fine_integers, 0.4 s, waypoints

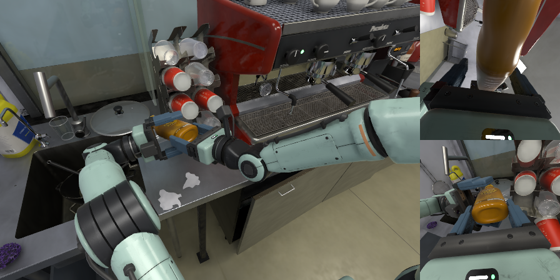R 460 84 252, 88 40 -26, 40 -92 -7, 71. L 479 88 249, -8 -99 12, 22 10 97, 94. Camera 60 199 631, 65 -30 -70, -41 -91 1
45968,8389,25241,-22396,-4022,-16990,7120,47871,8834,24874,14473,999,-2382,9353

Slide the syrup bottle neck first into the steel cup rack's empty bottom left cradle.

44084,4528,23919,-25768,-1457,-16015,6119,48228,16259,24755,14427,1479,-1856,9353
